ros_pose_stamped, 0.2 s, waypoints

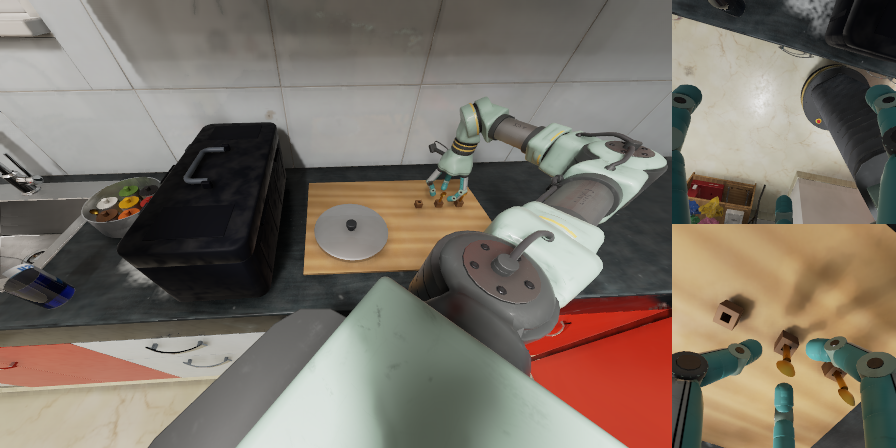R 197 -714 69, 0 0 -100, -71 -70 0, 44, tips 0 -30 146, 26 15 147, -26 15 147. L 521 191 435, 0 0 -100, 0 -100 0, 142, tips 0 82 147, 71 -41 147, -71 -41 147. Base. Head -48 48. Camera 77 -61 544, 45 -50 -75, -74 -67 0
right_pose: {position: {x: 0.1966, y: -0.7143, z: 0.0692}, orientation: {x: 0.923, y: -0.386, z: 0.000, w: 0.001}}
right_gripper: {position: 0.0439}
right_thumb: {thumb_x: 0.0000, thumb_y: -0.0299, thumb_z: 0.1465}
right_index: {index_x: 0.0263, index_y: 0.0147, index_z: 0.1465}
right_middle: {middle_x: -0.0258, middle_y: 0.0149, middle_z: 0.1467}
left_pose: {position: {x: 0.5207, y: 0.1909, z: 0.4354}, orientation: {x: -1.000, y: 0.000, z: 0.001, w: 0.000}}
left_gripper: {position: 0.1421}
left_thumb: {thumb_x: 0.0000, thumb_y: 0.0820, thumb_z: 0.1466}
left_index: {index_x: 0.0711, index_y: -0.0410, index_z: 0.1465}
left_middle: {middle_x: -0.0711, middle_y: -0.0410, middle_z: 0.1465}
base: {forward: 0.0000, left: 0.0000, turn_left: 0.000}
head: {pan: -0.836, tilt: 0.837}

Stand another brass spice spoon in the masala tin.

right_pose: {position: {x: 0.1966, y: -0.7144, z: 0.0693}, orientation: {x: 0.923, y: -0.386, z: 0.000, w: 0.001}}
right_gripper: {position: 0.0349}
right_thumb: {thumb_x: 0.0000, thumb_y: -0.0304, thumb_z: 0.1472}
right_index: {index_x: 0.0204, index_y: 0.0118, index_z: 0.1475}
right_middle: {middle_x: -0.0199, middle_y: 0.0119, middle_z: 0.1477}
left_pose: {position: {x: 0.5207, y: 0.1908, z: 0.4354}, orientation: {x: -1.000, y: 0.000, z: 0.001, w: 0.000}}
